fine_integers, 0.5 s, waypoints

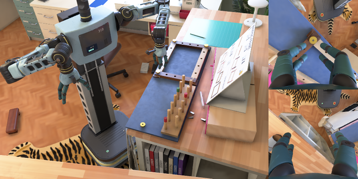R 401 -301 1218, 0 0 -100, 0 100 0, 112, tips 19 -66 131, 19 66 131, -19 66 131, -19 -66 131. L 330 290 1017, 0 -1 -100, -96 29 -1, 35, tips 19 26 131, 19 -26 131, -19 -24 132, -19 25 131. Base. Camera 1314 -574 2049, -61 40 -69, 62 78 -9
40103,-30076,121762,-8,-31386,17,11170,1858,-6589,13114,1857,6577,13119,-1857,6574,13119,-1857,-6574,13120,32997,28986,101728,-18761,25191,-116,3507,1894,2551,13128,1857,-2576,13121,-1857,-2449,13152,-1857,2458,13122,0,0,0

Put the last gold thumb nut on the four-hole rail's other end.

40103,-30051,121773,-6,-31387,1,11170,1857,-6583,13116,1857,6567,13123,-1857,6567,13123,-1857,-6567,13123,32964,29001,104964,-18769,25211,-79,3481,1898,2548,13131,1857,-2542,13115,-1857,-2493,13160,-1857,2501,13130,-14,4,0
